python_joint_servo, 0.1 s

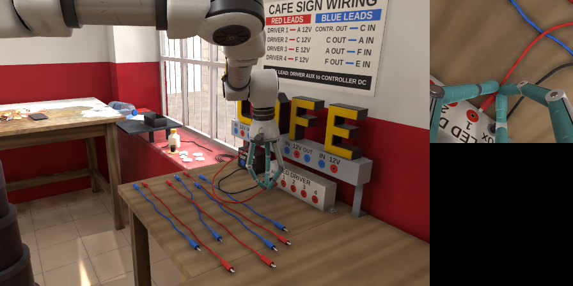R joints 94 31 -120 87 88 -59 -40, 667 -177 31, 10 0 -99, -14 99 -2, 1, tips 0 -11 199, 1 1 199, -6 4 198. Torso joints 392. Base. Camera 53 -809 433, 54 78 -30, 82 -57 0
arm.servo_j([1.643, 0.539, -2.096, 1.526, 1.539, -1.024, -0.704])
arm.gripper.move(0.001)
arm.move_thumb(0.000, -0.011, 0.199)
arm.move_index(0.001, 0.001, 0.199)
arm.move_middle(-0.006, 0.004, 0.198)
torso.move(0.392)
base.move(0.000, 0.000, 0.000)

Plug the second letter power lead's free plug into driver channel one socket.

arm.servo_j([1.631, 0.528, -2.085, 1.486, 1.551, -1.021, -0.708])
arm.gripper.move(0.006)
arm.move_thumb(0.000, 0.002, 0.195)
arm.move_index(-0.016, -0.009, 0.191)
arm.move_middle(0.007, -0.004, 0.193)
